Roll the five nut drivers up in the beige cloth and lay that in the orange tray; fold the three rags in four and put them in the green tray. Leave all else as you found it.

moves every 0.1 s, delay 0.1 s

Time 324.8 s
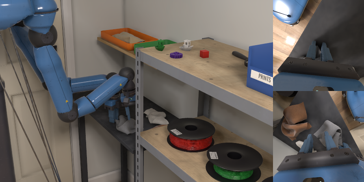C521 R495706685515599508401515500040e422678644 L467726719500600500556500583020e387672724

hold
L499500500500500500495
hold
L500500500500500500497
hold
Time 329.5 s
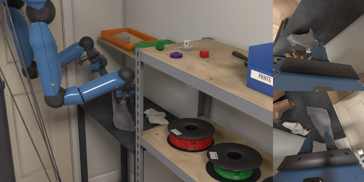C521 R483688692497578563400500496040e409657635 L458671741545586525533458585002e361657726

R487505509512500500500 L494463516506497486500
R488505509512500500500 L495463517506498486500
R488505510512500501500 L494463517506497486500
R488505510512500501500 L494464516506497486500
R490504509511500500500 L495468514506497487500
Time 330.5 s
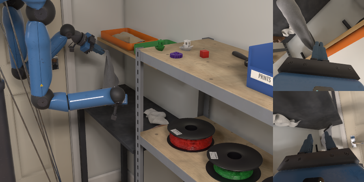C521 R473693700497553585400500496040e398657632 L453641754571557541506437578002e349657727

L500500500
hold
hold
hold
R501499501
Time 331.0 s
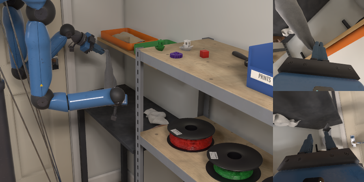C521 R473693700497552585400500496040e398657632 L453641754571557541506437578002e349657727

hold
hold
hold
hold
hold
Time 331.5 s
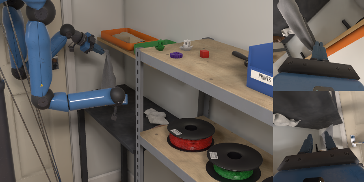C521 R474693700497552585400500496040e398657632 L453641754571557541506437578002e349657727

hold
hold
hold
hold
hold
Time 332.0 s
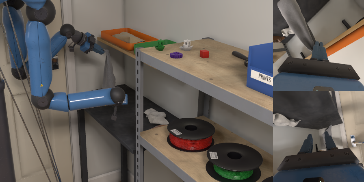C521 R474693700497552585400500496040e398657632 L453641754571557541506437578002e349657727

hold
hold
hold
hold
hold
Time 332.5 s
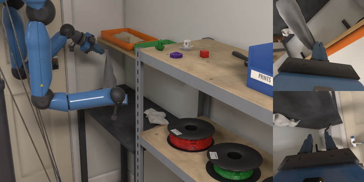C521 R474693700497552585400500496040e398657632 L453641754571557541506437578002e349657727

hold
hold
hold
hold
hold
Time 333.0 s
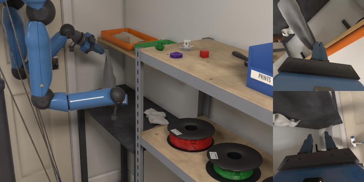C521 R474693700497552585400500496040e398657632 L453641754571557541506437578002e349657727

hold
hold
hold
hold
hold
